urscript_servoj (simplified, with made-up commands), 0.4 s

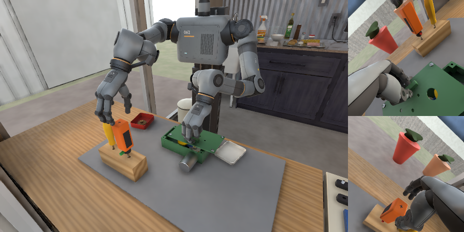R joints 80 22 -59 54 46 -74 57, 781 -48 260, -1 1 -100, 99 -16 -1, 55, tips 17 11 123, 27 82 125, 6 82 124, -13 40 66. L joints 30 25 -24 99 23 -81 22, 634 146 120, -4 2 -100, -97 24 4, 6, tips 18 -37 124, 25 -60 124, 6 -58 124, -13 -38 60. Torso joints 668. Camera 1143 325 548, -76 -38 -53, -42 91 -4
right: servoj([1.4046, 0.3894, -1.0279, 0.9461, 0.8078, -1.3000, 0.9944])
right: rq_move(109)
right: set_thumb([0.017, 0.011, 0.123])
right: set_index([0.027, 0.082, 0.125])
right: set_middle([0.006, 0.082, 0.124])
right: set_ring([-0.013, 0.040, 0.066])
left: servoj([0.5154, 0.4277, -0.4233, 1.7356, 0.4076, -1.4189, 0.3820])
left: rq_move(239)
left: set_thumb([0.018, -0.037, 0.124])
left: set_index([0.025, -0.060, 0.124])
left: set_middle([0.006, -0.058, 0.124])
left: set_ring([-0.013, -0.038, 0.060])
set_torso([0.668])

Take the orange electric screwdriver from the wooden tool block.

right: servoj([1.3831, 0.3740, -1.0387, 0.9237, 0.7904, -1.2717, 1.0063])
right: rq_move(108)
right: set_index([0.027, 0.083, 0.125])
left: servoj([0.5177, 0.4070, -0.4518, 1.7486, 0.3814, -1.4436, 0.4110])
left: rq_move(255)
left: set_thumb([0.022, -0.066, 0.110])
left: set_index([0.024, -0.046, 0.118])
left: set_middle([0.006, -0.044, 0.117])
left: set_ring([-0.013, -0.038, 0.059])
